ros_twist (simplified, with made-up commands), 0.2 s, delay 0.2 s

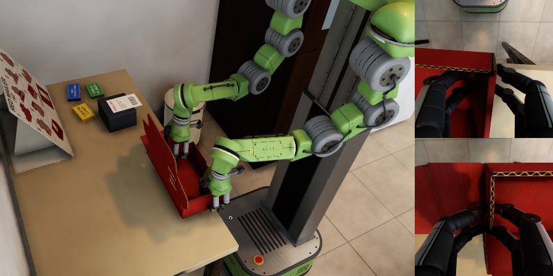R 495 -122 34, 15 3 -99, 0 100 3, 0, tips 18 1 143, 18 14 144, -18 7 142, -18 -7 142. L 463 104 34, 0 -10 -99, 0 99 -10, 27, tips 19 22 147, 18 -21 147, -18 -23 146, -18 21 147. Base. Camera 937 717 1062, -40 -59 -70, -87 47 11

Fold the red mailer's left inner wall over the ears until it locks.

right_twist: {linear: {x: -0.005, y: 0.001, z: -0.005}, angular: {x: -0.01, y: 0.04, z: 0.00}}
right_gripper: {position: 0.000}
right_thumb: {thumb_x: 0.000, thumb_y: 0.000, thumb_z: 0.000}
right_index: {index_x: 0.000, index_y: 0.000, index_z: 0.000}
right_middle: {middle_x: 0.000, middle_y: 0.000, middle_z: 0.000}
right_ring: {ring_x: 0.000, ring_y: 0.000, ring_z: 0.000}
left_twist: {linear: {x: 0.000, y: 0.000, z: 0.000}, angular: {x: 0.00, y: 0.00, z: 0.00}}
left_gripper: {position: 0.025}
left_thumb: {thumb_x: 0.000, thumb_y: 0.000, thumb_z: 0.000}
left_index: {index_x: 0.000, index_y: 0.000, index_z: 0.000}
left_middle: {middle_x: 0.000, middle_y: 0.000, middle_z: 0.000}
left_ring: {ring_x: 0.000, ring_y: 0.000, ring_z: 0.000}
cmd_vel: {linear: {x: 0.000, y: 0.000}, angular: {z: 0.00}}
